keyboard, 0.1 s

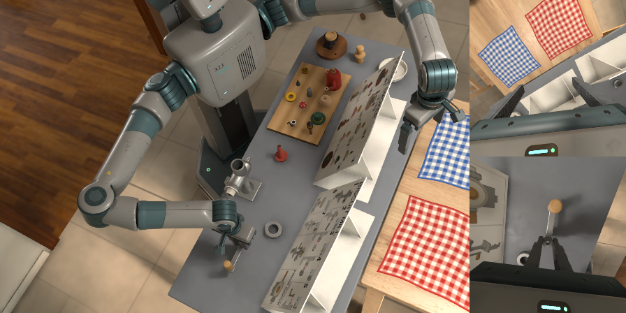R -257 1435 470, 1 100 0, -90 1 44, 25. L 286 1190 669, 0 100 0, -78 0 -63, 128. Base. Camera 2275, -17 86 47, 98 19 0

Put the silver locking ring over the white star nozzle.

R> d8 f1 s9 x25
